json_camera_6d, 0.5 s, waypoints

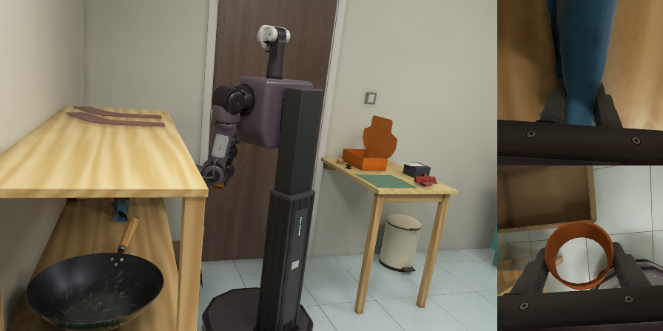R -161 98 2087, -32 80 50, 94 18 31, 66. L -521 190 1637, -11 93 34, 97 2 24, 27. Base. Camera 1409, 9 -96 -25
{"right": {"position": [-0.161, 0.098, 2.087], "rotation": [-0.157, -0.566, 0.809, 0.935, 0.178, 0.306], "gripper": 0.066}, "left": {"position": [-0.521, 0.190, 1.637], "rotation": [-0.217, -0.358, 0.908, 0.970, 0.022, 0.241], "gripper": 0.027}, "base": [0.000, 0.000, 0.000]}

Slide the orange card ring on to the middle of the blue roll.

{"right": {"position": [-0.145, 0.102, 2.071], "rotation": [-0.066, -0.263, 0.963, 0.918, 0.362, 0.161], "gripper": 0.064}, "left": {"position": [-0.445, 0.152, 1.642], "rotation": [-0.057, -0.250, 0.967, 0.987, 0.131, 0.092], "gripper": 0.017}, "base": [0.000, 0.000, 0.000]}
